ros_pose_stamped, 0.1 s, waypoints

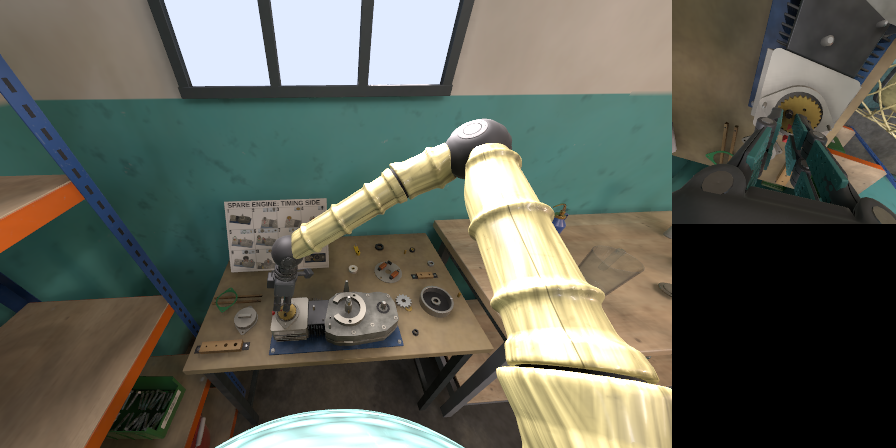R 564 136 932, -1 21 -98, -100 -6 0, 16. Camera 136 -7 1576, 79 -6 -61, -7 -100 0
pose: {position: {x: 0.5638, y: 0.1362, z: 0.9315}, orientation: {x: -0.724, y: 0.681, z: 0.077, w: 0.074}}
gripper: {position: 0.0162}

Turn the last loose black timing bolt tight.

pose: {position: {x: 0.5558, y: 0.1335, z: 0.9315}, orientation: {x: -0.873, y: 0.476, z: 0.092, w: 0.052}}
